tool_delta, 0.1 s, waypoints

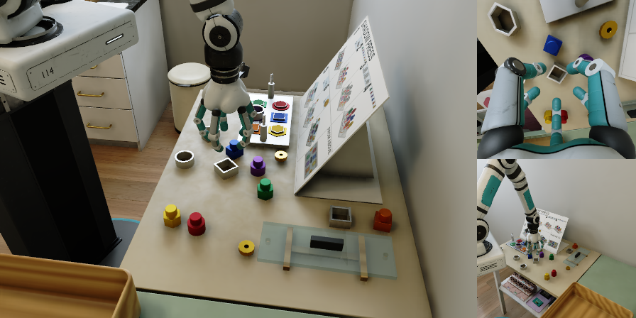R -32 543 765, 0 100 1, 20 1 -98, 64, tips 0 -40 147, 38 -12 147, 24 32 147, -23 33 147, -38 -12 146. Base. Camera 1418, -1 62 78, 100 1 0

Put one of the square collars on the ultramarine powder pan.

R493513529500500490501t500500500i500500500m500500500r500500500l501500500 B500500500
